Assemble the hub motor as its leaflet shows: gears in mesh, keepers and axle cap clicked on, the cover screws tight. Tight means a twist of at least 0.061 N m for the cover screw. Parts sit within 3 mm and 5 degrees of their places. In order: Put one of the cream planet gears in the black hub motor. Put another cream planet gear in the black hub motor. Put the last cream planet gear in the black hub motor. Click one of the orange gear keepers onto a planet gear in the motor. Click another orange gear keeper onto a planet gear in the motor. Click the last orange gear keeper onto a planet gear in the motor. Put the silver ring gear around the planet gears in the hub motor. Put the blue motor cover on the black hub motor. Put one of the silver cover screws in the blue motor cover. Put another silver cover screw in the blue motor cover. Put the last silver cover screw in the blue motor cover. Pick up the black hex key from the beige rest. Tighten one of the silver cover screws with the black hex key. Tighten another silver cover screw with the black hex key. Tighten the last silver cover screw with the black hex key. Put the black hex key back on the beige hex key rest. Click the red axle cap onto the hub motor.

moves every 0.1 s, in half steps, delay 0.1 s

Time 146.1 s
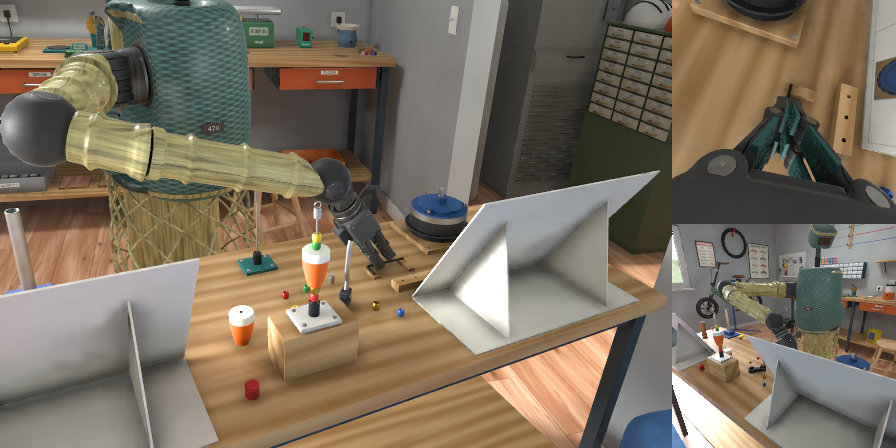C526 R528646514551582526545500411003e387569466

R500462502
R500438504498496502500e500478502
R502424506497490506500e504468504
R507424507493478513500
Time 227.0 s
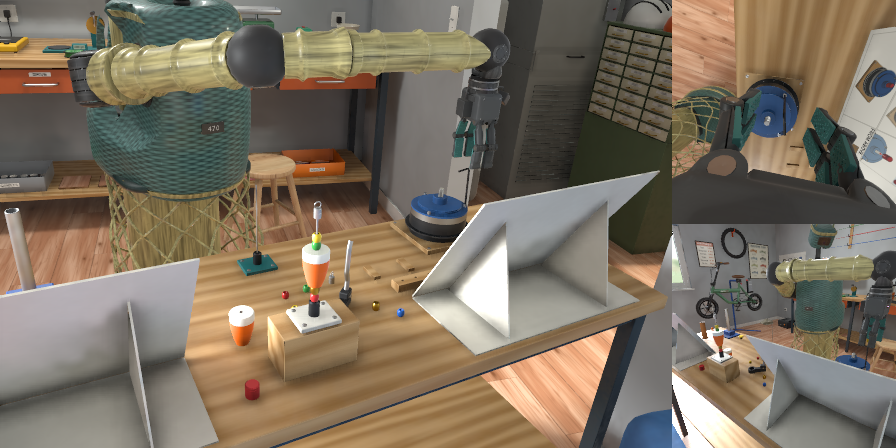C526 R579602555500600501540500408067e465547520

R500498500498400500500
R500498502500400500500
R500500500500400500500
R500502500500400500500
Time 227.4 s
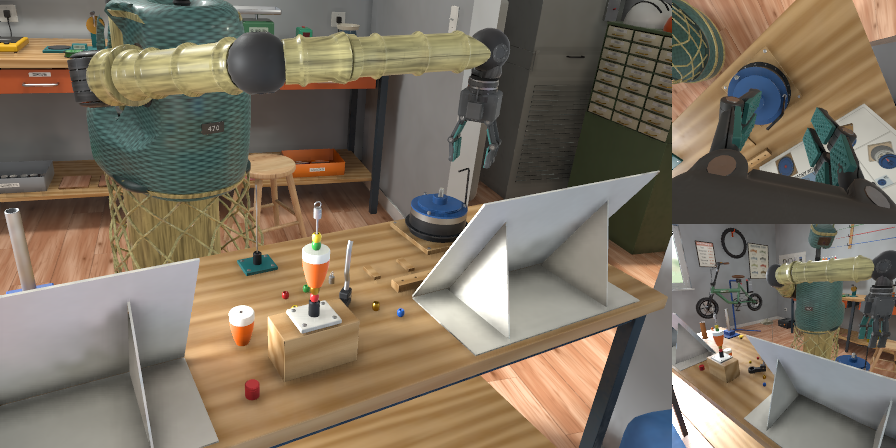C526 R579602555500600500593500462067e465550519

R500500500500400500500
R500500500498400500500
R500500500498400500500
R498500502500398500500
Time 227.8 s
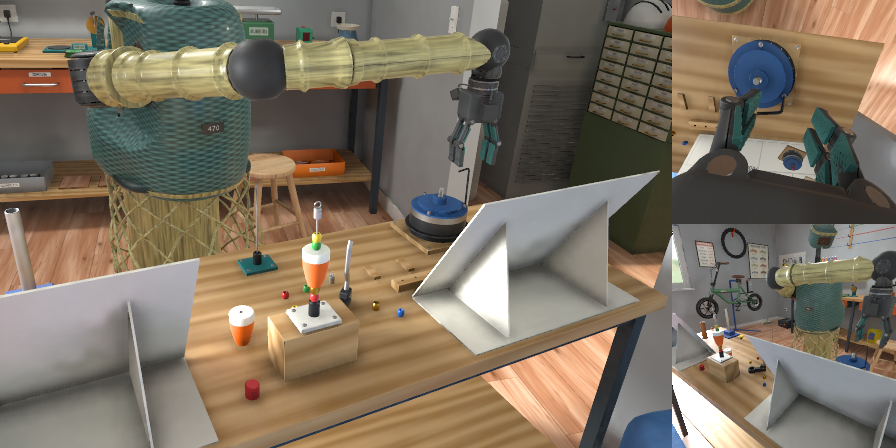C526 R579602555500600500596500528067e465552518

R500498500500400500500
R500500498498400500500
R500508500498400500500
R500516502500402500500
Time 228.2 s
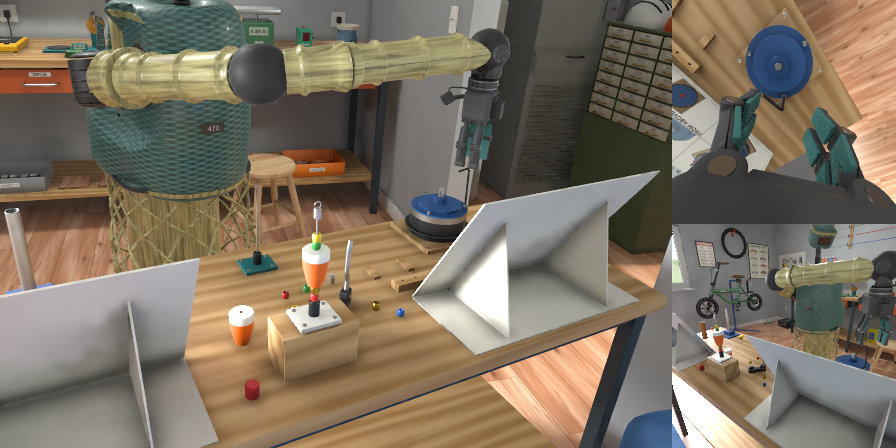C526 R579602555500600500539500592067e465554518

R500520500500430500500e502524496
R500522500500472500460
R498516502500494500460
R498504502500500500460
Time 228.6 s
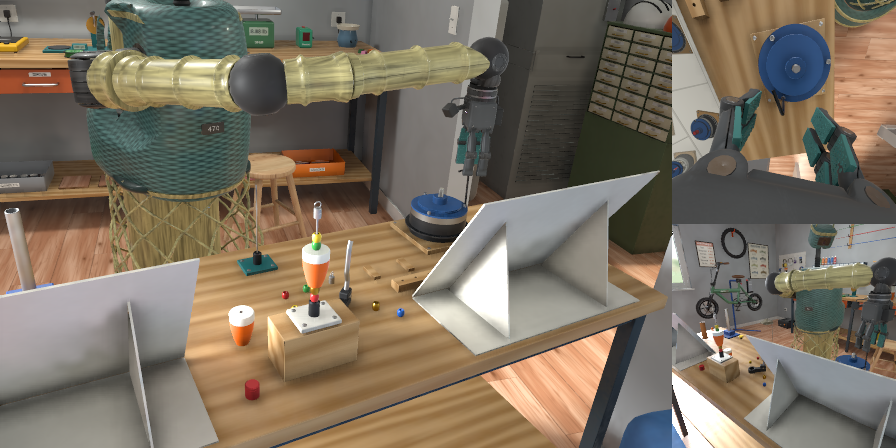C526 R579607555500600500499500600062e466559517

R500500500500502500460
R500500500500502500471
R500500500
hold
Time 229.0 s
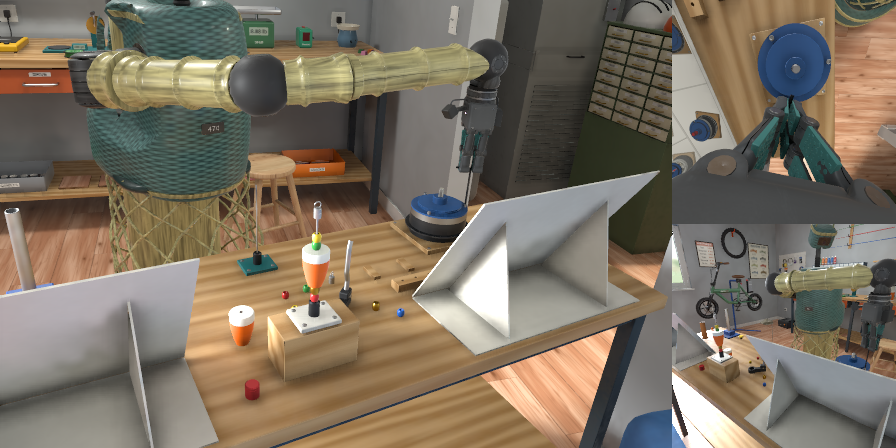C526 R579607555500600500500500600003e466559517

hold
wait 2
R510498501
R520500502500502500500
R518500501500522500500
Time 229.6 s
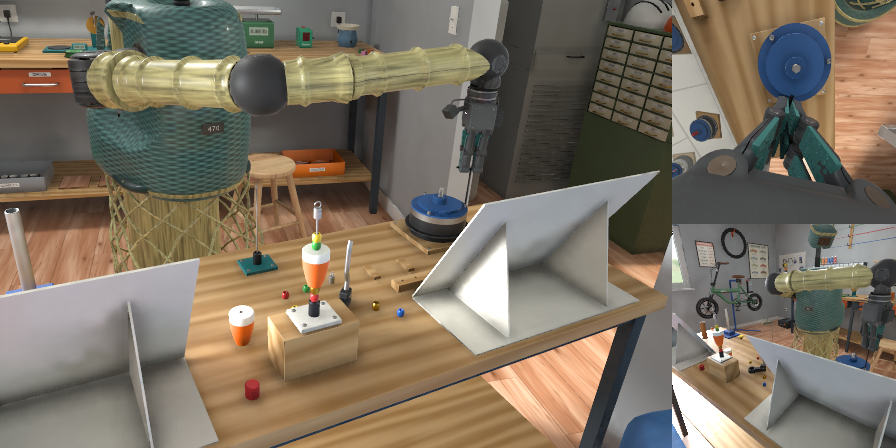C526 R579607555500600500500500600002e466559518

R508500497498548498500
R499500492500574496500
R497502490500592496500
R495502490500600500500
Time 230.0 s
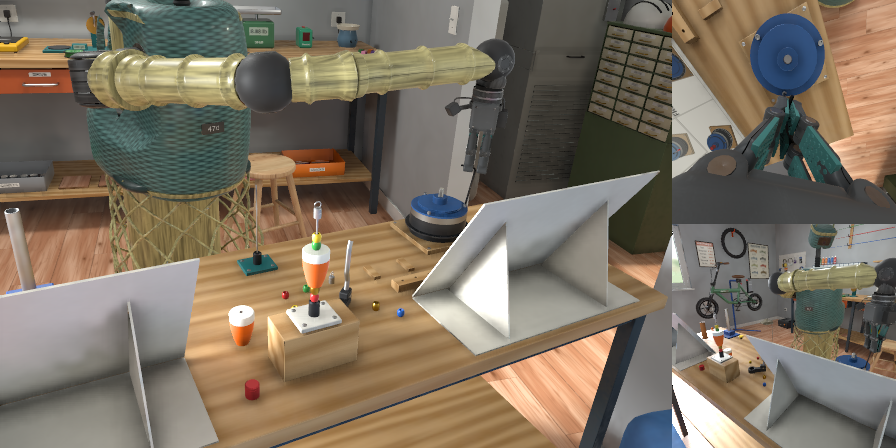C526 R582607555500600500534500594002e468558520

R495502492500602500500
R493502493500600500500
R492502495500598500500
R490504497500596500500
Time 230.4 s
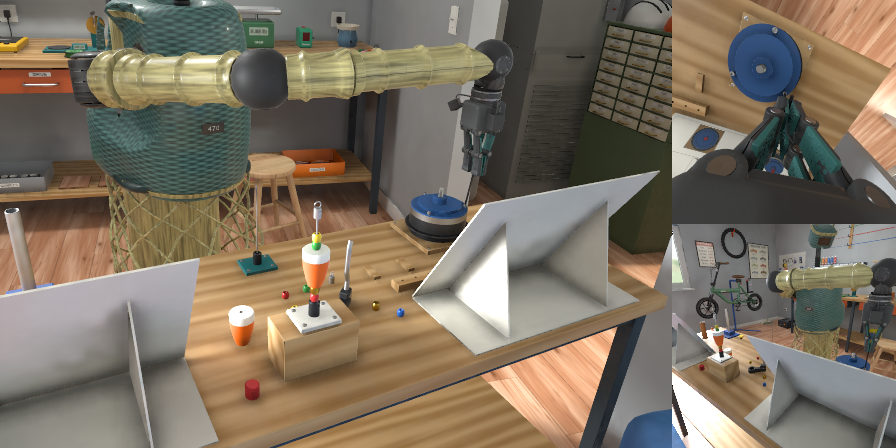C526 R581607553500600500585500552002e466556518

R490504499498596500500
R490504499498598500500
R492504501500598500500
R492504501500596500500e496494494
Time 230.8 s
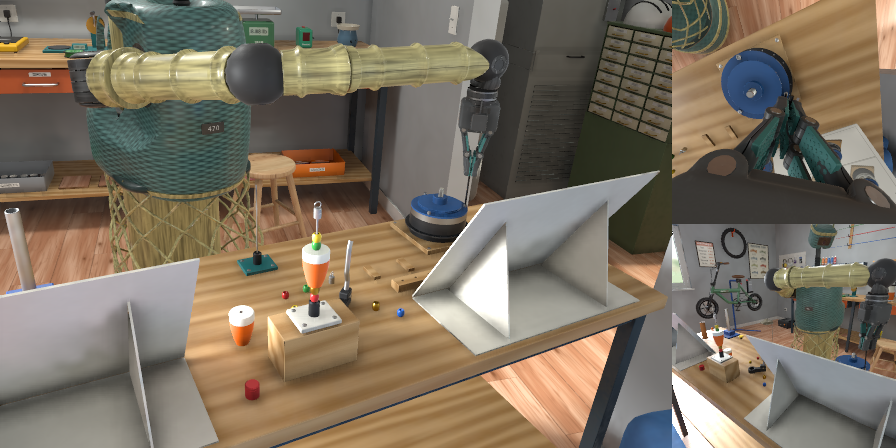C526 R579607553500600500596500471002e464554516

R492504505498596502500e498492500
R493504507498596502500e498488502
R493504507498596502500e498488502
R495504506500598502500
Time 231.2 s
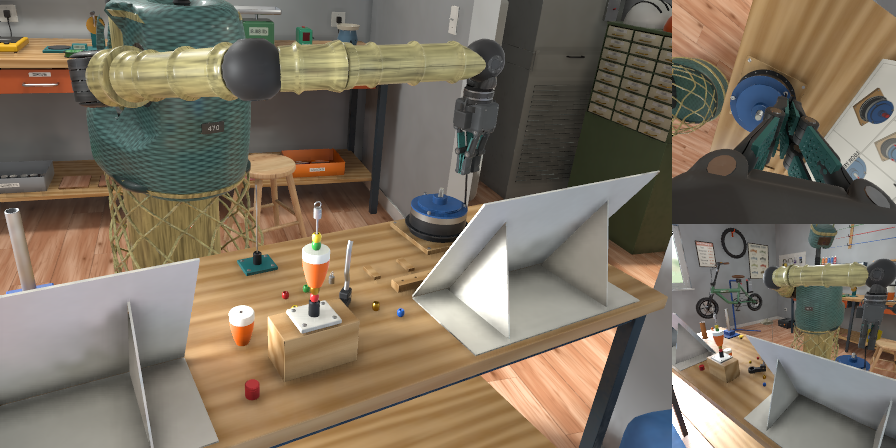C526 R577607554501600500551500414002e463552515

R497504508500598502500
R499504510500598502500
R501504512500600502500
R503504510502600502500
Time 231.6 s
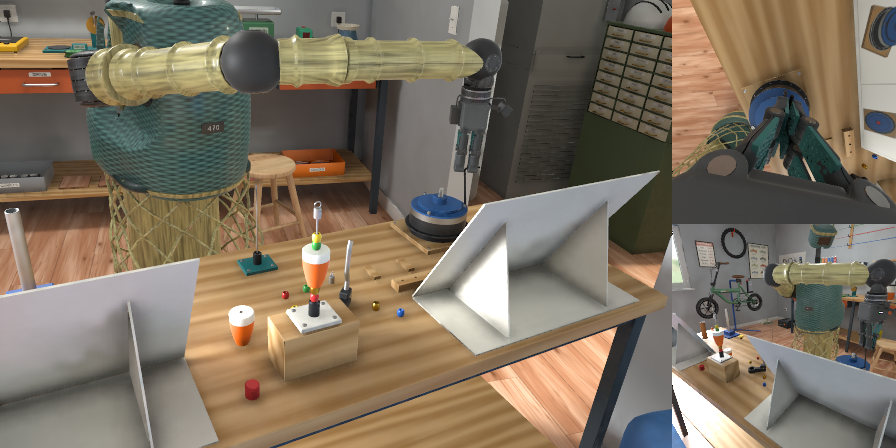C526 R577607556501600500478500402002e463548516

R503504510502600502500
R505504510502602502500
R507504509500602502500
R509504507502602502500
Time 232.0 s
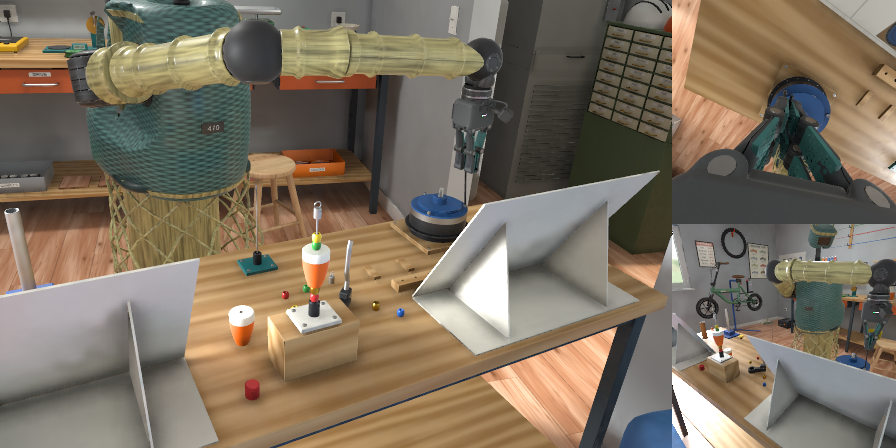C526 R578607557501600500416501446002e464544519

R510504505502602500500
R510504501502600500500
R510504499500600500500
R510504499500602500500
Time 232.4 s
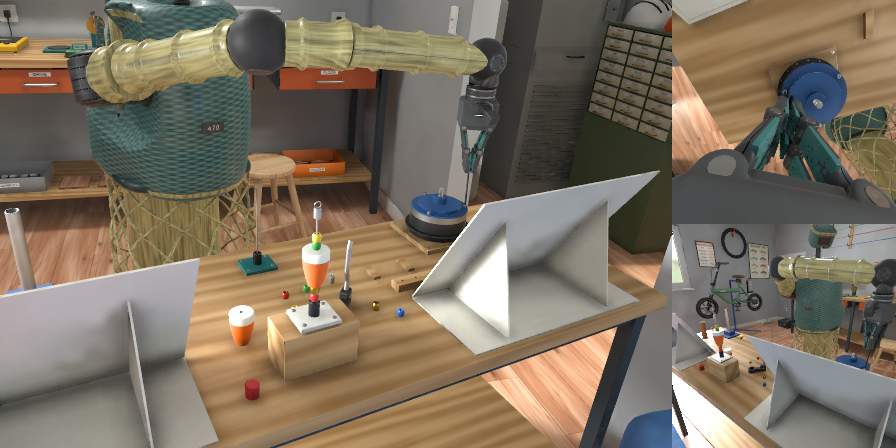C526 R580607558500600500402500520002e465541523

R508504497500602500500
R506504496500582500500
R504504498500540502500
R500504500500510502525
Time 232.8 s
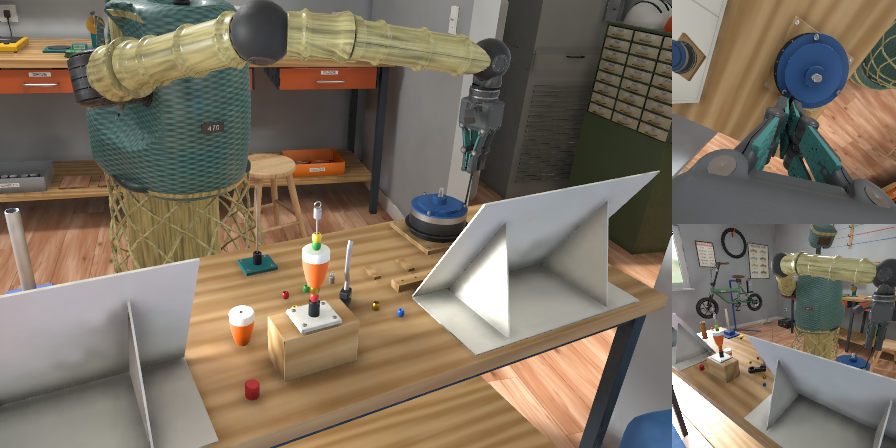C526 R581607557501600500436500577002e466537526

hold
hold
hold
hold
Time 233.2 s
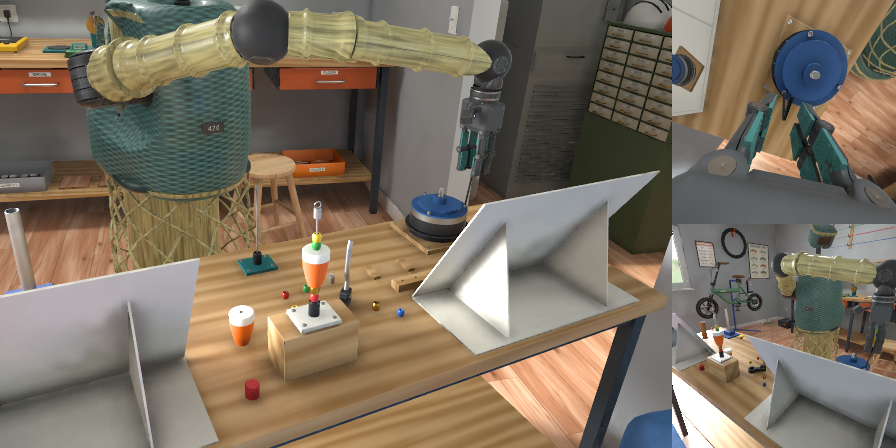C526 R581608557500600500444500583031e466537527

R500498500
hold
hold
R492486495498454500536
R485474487498410500500
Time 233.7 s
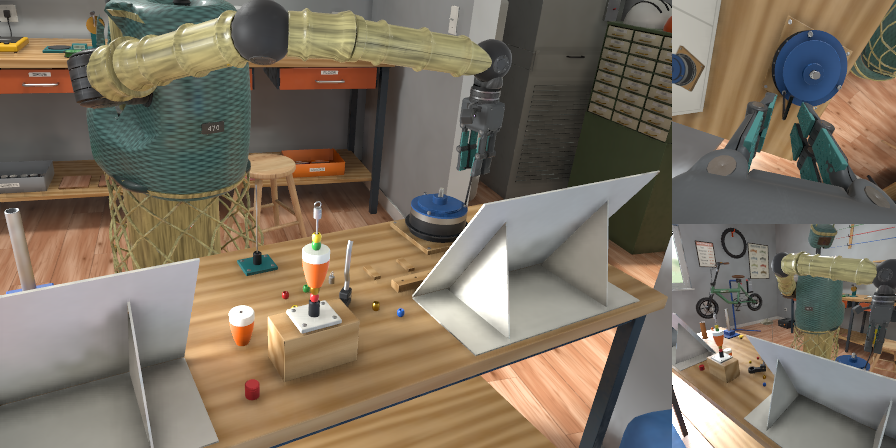C526 R581607557500600500440500580031e466537527

R487474489500398500500
R496482496500400500500
R500492502500400500500
R500498502500400502500
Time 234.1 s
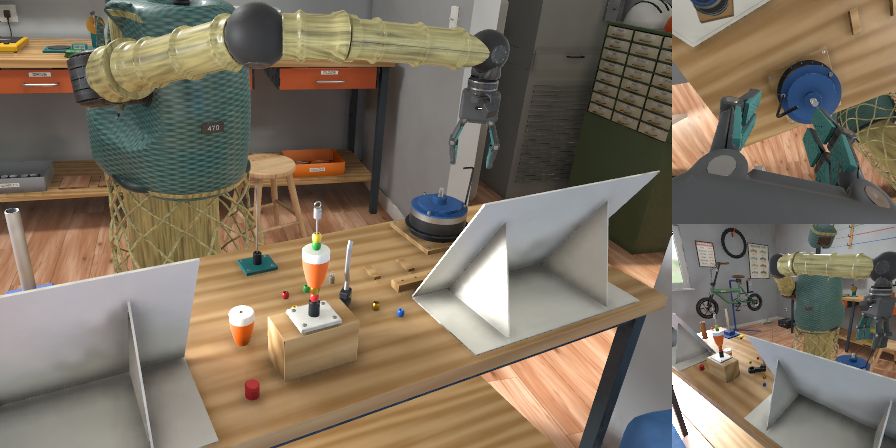C526 R579602555500600500401500515067e464538523

R500500500500400500500
R500502500500400500500
R500500500498398500500
R500500500498400500500
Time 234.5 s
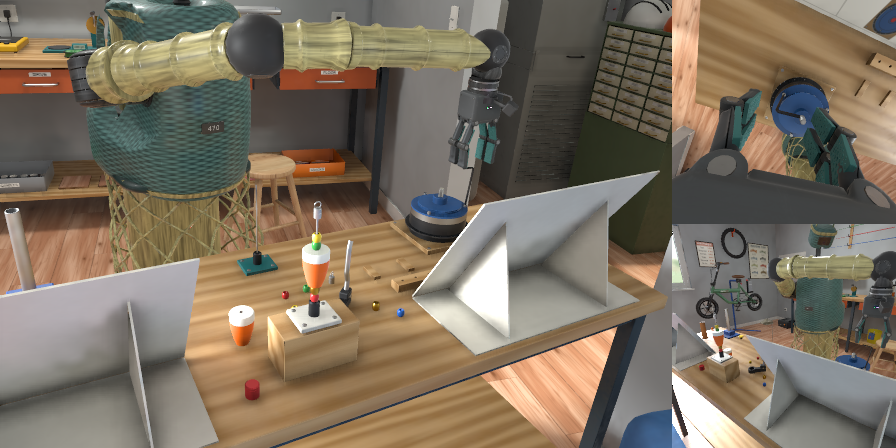C526 R579602555500600500414500450067e464542521

R500500500500400500500
R500500500500400500500
R500500500500400500500
R498500502500400500500
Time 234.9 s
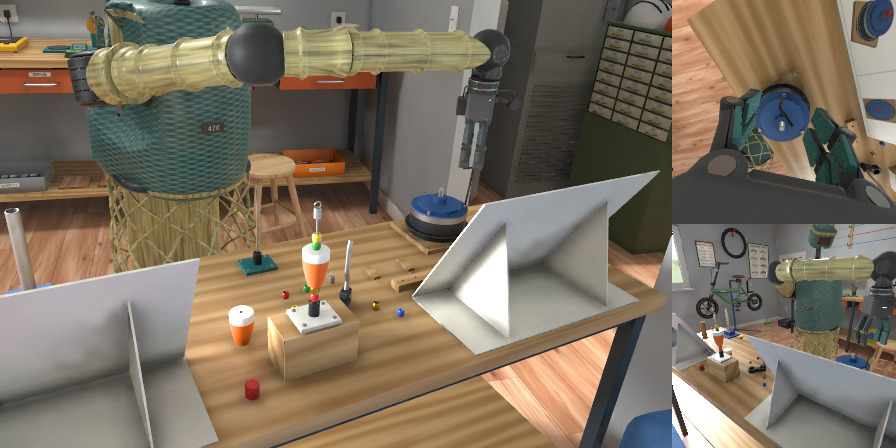C526 R579603555500600500474500404067e465546520

R498500500500400500500
R500498500500400500500
R500498500498400500500
R500500500498400500500
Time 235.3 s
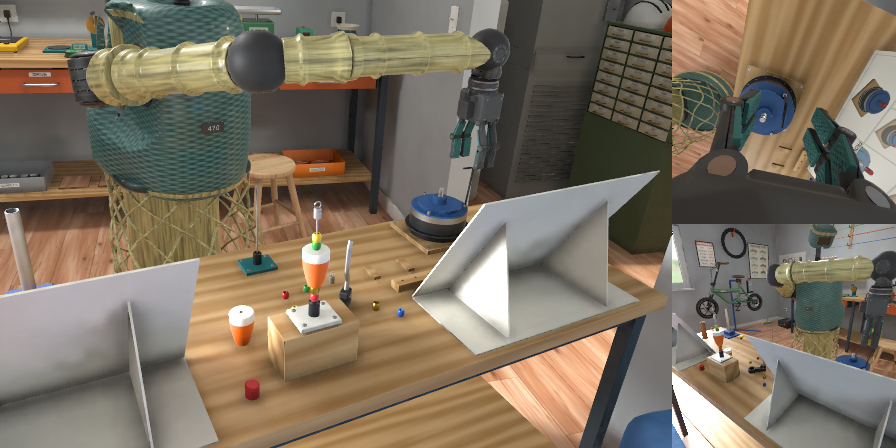C526 R579602555500600500557500418067e465549519

R500502500500400500500
R500500500500400500500
R500500500500400500500
R500500502498398500500
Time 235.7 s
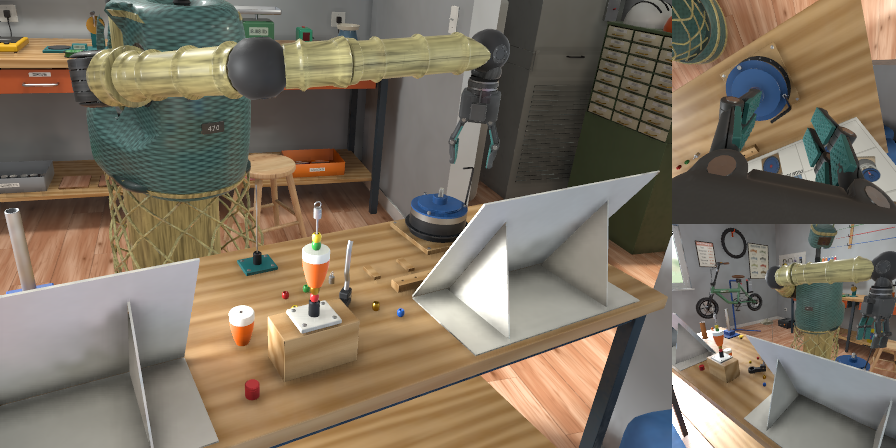C526 R579602555500600500598500481067e465552518

R500500500498400500500e504516500
R500500500500400500500
R500500500500400502500
R500498500500400500500
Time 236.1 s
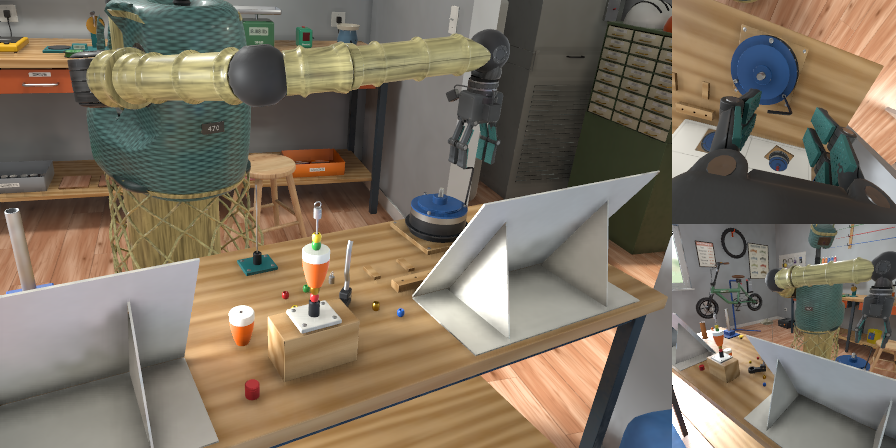C526 R579603555500600500584500555067e465555518

R500500502500400500500
R498508500498400500500
R500516500498400500500
R500522500500430500500
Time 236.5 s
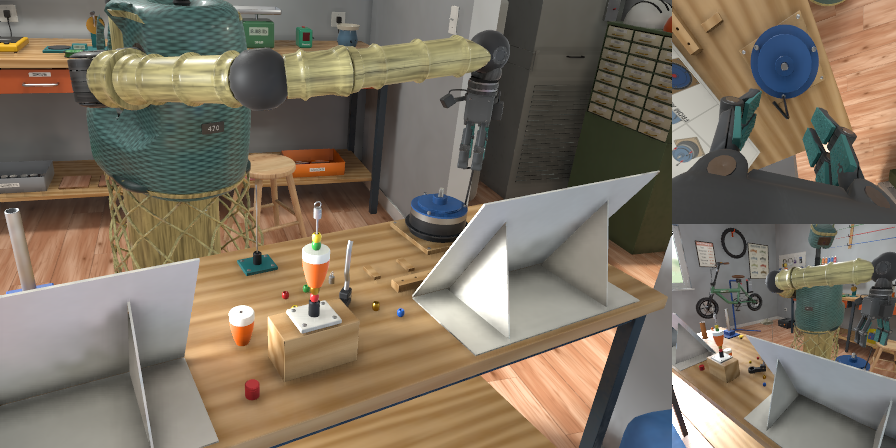C526 R579604555500600500521500598067e466557518

R500522500500472500460
R500514500500494500460
R500504502500500500460
R500500502500502500460
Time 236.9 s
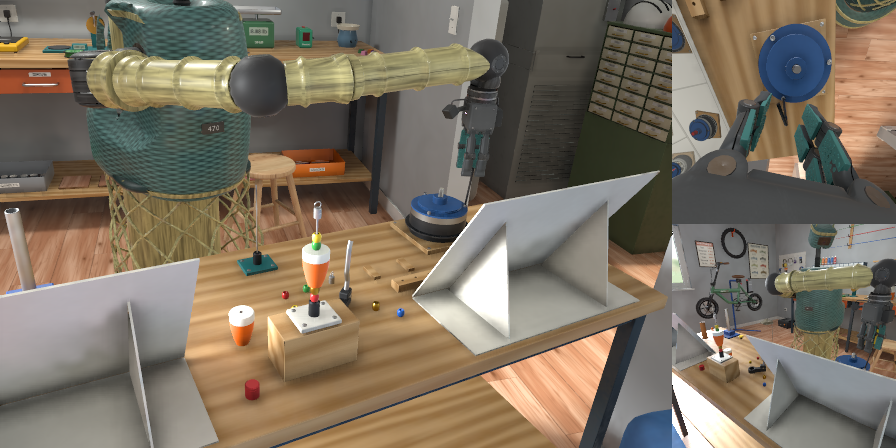C526 R579607555500600500499500600030e466559517

R498500500500502500477
hold
hold
hold
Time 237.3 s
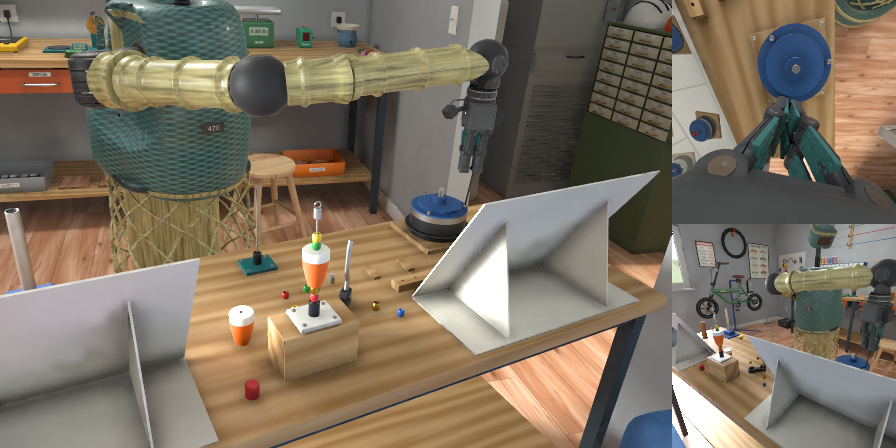C526 R579607555500600500500500600003e466559517

hold
hold
R500500500
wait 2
R510502501
R520502500500504500500
R518502501500524498500
R508500497500548496500
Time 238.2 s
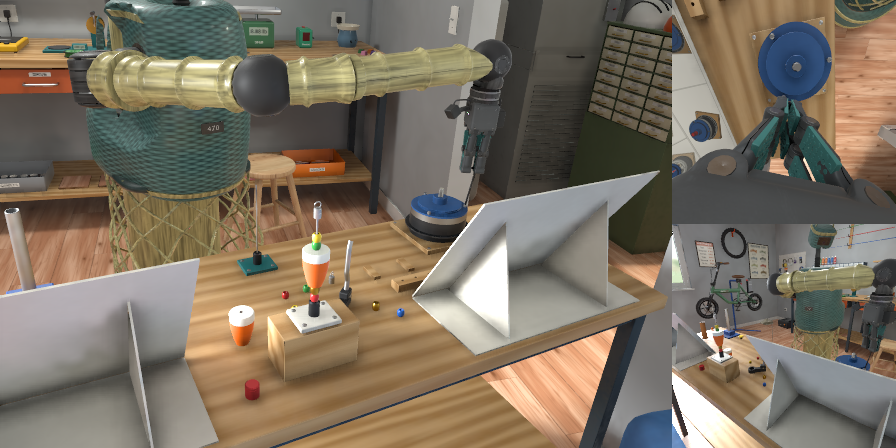C526 R580608555499600500500500600003e468560520

R499500492500572496500
R497500490500592498500
R497500490500600500500
R495502490500600500500e495496492
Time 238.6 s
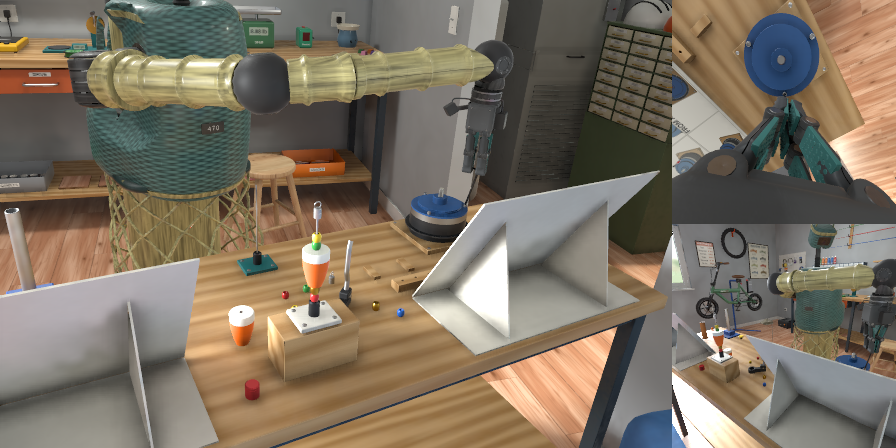C526 R581608554500600501551500586003e467559519

R493502493498600500500e491502491
R491502493498598500500e491496491
R492502495500596500500
R490502495500598500500
